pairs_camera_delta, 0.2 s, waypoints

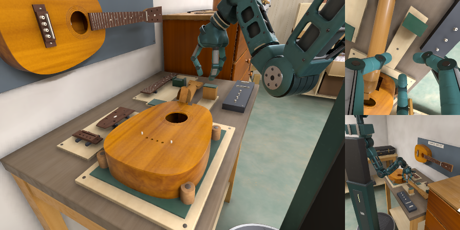R 128 -146 682, -1 85 52, 90 24 -37, 45, tips 0 -31 152, 26 15 153, -27 15 152. Base. Camera 343, -2 -87 -50

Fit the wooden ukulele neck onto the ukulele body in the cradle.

position x=+0 y=+0 z=+0 rotation rx=-0.1 ry=+0.0 rz=+0.0 grip=+2 thumb thumb_x=+0 thumb_y=+0 thumb_z=+0 index index_x=+2 index_y=+1 index_z=+0 middle middle_x=-1 middle_y=+0 middle_z=+0 | base forward=+0 left=+0 turn_left=+0.0
